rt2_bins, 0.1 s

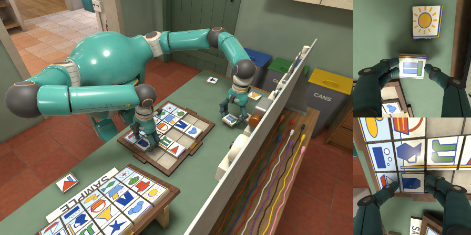R 455 -136 47, -13 -1 -99, 98 14 -13, 54, tips 0 -36 146, 12 35 147, -12 35 147. L 614 218 52, 0 0 -100, 100 -7 0, 51, tips 0 34 145, 12 -34 147, -12 -34 147. Base. Camera 907 -423 657, -51 52 -68, 70 71 2

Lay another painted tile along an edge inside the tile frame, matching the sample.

0 128 128 132 128 128 128 124 128 125 128 128 131 128 128 131 128 125 116 134 128 129 103 182 128 128 128 128 128 128 128 128 128 128 128 128
